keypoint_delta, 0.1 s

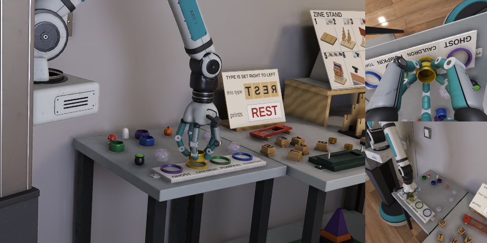R 85 526 1629, 0 100 0, -84 0 54, 43, tips 0 -28 146, 27 -9 146, 18 24 146, -18 25 146, -28 -9 146. Base. Camera 1427, 2 26 97, 100 -8 0

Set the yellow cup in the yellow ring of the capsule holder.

R500507501488500508513500492t500511496i487505494m491488494r509487494l514505494 B500500500
